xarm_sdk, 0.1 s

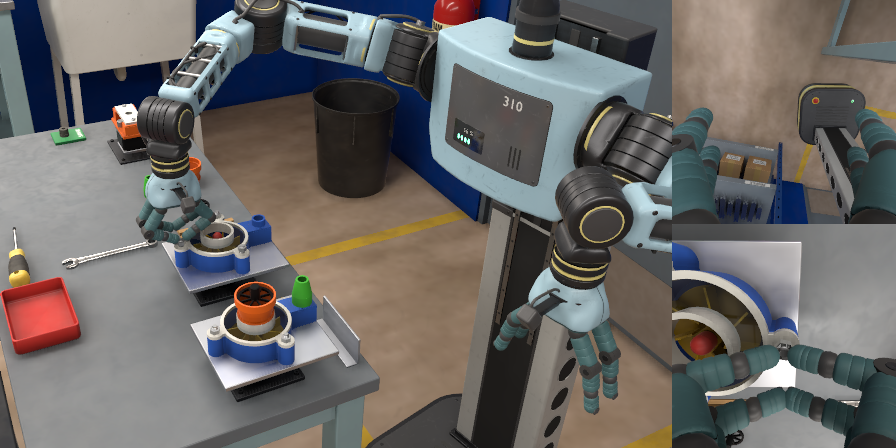R 526 -302 944, 0 1 -100, 98 -20 0, 5, tips 19 -11 108, 19 10 108, -19 6 108, -19 -5 107. L 371 334 1046, 0 0 -100, 0 -100 0, 112, tips 19 66 131, 19 -66 131, -19 -66 131, -19 66 131. Base. Camera 1029 686 1682, -55 -64 -54, -77 64 3
right.set_servo_cartesian([525.6, -301.7, 944.3, -180.0, -0.3, 78.7])
right.set_gripper_position(35)
right.move_thumb(18.6, -10.5, 108.3)
right.move_index(18.6, 10.3, 108.4)
right.move_middle(-18.6, 6.5, 107.6)
right.move_ring(-18.6, -4.8, 107.4)
left.set_servo_cartesian([371.3, 333.5, 1045.7, 179.9, 0.1, 0.1])
left.set_gripper_position(850)
left.move_thumb(18.6, 66.1, 131.0)
left.move_index(18.6, -66.1, 131.0)
left.move_middle(-18.6, -66.1, 131.0)
left.move_ring(-18.6, 66.1, 131.0)
base.move(0.0, 0.0, 0.0)

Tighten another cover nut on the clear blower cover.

right.set_servo_cartesian([517.4, -298.0, 942.8, -180.0, -0.2, 50.2])
right.set_gripper_position(0)
right.move_thumb(18.5, -5.4, 105.3)
right.move_index(18.6, 2.4, 103.3)
right.move_middle(-18.6, 0.7, 103.0)
right.move_ring(-18.6, 0.9, 103.6)
left.set_servo_cartesian([372.0, 333.3, 1045.5, 179.9, 0.2, 0.1])
base.move(0.1, -0.1, 0.0)
